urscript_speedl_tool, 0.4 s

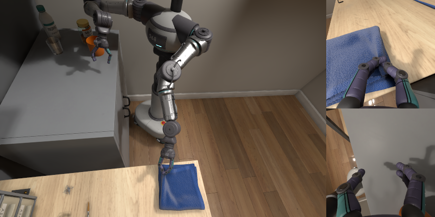R -239 512 607, -11 88 -46, -99 -7 9, 53, tips 0 -33 96, 8 31 97, -8 32 97. L 73 639 139, -10 57 -81, -95 18 25, 0, tips 0 4 96, 8 4 94, -8 -4 99. Camera 1480, 9 82 56, 99 -10 0

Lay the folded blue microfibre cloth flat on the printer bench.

speedl(in_tool([0.000, 0.000, 0.000, 0.00, 0.00, 0.00]), a=5) # right
rq_move(92) # right
set_thumb([0.000, 0.000, 0.000]) # right
set_index([0.000, 0.000, 0.000]) # right
set_middle([0.000, 0.000, 0.000]) # right
speedl(in_tool([0.038, -0.010, -0.035, 0.00, 0.00, 0.00]), a=5) # left
rq_move(255) # left
set_thumb([0.000, 0.000, 0.000]) # left
set_index([0.000, 0.000, 0.000]) # left
set_middle([0.000, 0.000, 0.000]) # left
